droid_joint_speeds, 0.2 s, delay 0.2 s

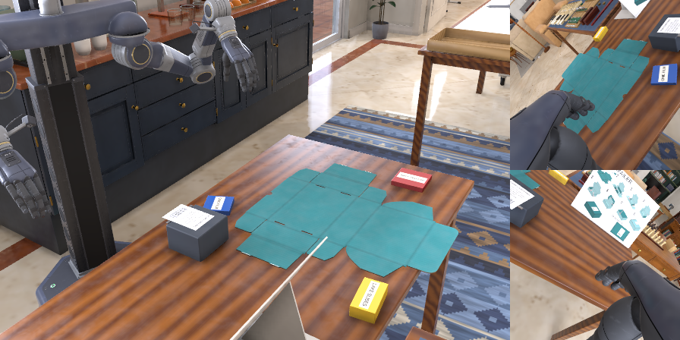R joints 68 58 -68 116 53 -80 17, 487 -249 931, 10 3 -99, 96 26 11, 96, tips 15 -12 123, 21 106 124, 4 106 125, -13 107 122, -28 104 102. L joints 99 68 -41 112 83 -105 0, 328 435 1044, 0 0 -100, -100 0 0, 96, tips 15 12 123, 21 -106 124, 4 -106 125, -13 -107 122, -28 -104 102. Torso joints 514. Base. Camera 1694 -402 1596, -73 48 -48, 56 83 -3

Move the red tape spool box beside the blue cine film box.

[-0.03, 0.00, 0.00, -0.03, -0.01, 0.01, 0.00, 0.00, 0.000, 0.000, 0.000, 0.000, 0.000, 0.000, 0.000, 0.000, 0.000, 0.000, 0.000, 0.000, 0.000, 0.000, 0.000, -0.02, 0.00, -0.02, -0.02, -0.02, 0.01, -0.01, 0.00, 0.000, 0.000, 0.000, 0.000, 0.000, 0.000, 0.000, 0.000, 0.000, 0.000, 0.000, 0.000, 0.000, 0.000, 0.000, 0.000, 0.146, 0.237, -0.36]
